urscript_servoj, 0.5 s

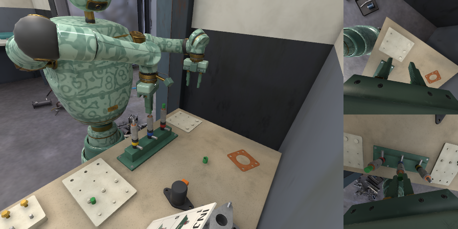R joints 116 11 -105 102 -102 90 -145, 415 5 202, 0 0 -100, 42 -91 0, 13. L joints 86 63 -65 117 140 -133 -151, 429 307 232, 0 0 -100, 95 31 0, 45. Torso joints 307. Base. Camera 843 -406 543, -52 68 -52, 77 63 6
servoj([2.0299, 0.1944, -1.8308, 1.7867, -1.7720, 1.5728, -2.5259]) # right
rq_move(224) # right
servoj([1.5074, 1.1077, -1.1328, 2.0364, 2.4495, -2.3132, -2.6336]) # left
rq_move(151) # left
set_torso([0.307])
set_base([0.000, 0.000, 0.0000])

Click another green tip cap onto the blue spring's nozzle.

servoj([2.0020, 0.1900, -1.8491, 1.7856, -1.7932, 1.5477, -2.5092]) # right
rq_move(255) # right
servoj([1.5064, 1.1057, -1.1327, 2.0319, 2.4484, -2.3137, -2.6361]) # left
set_base([0.000, 0.000, 0.0002])
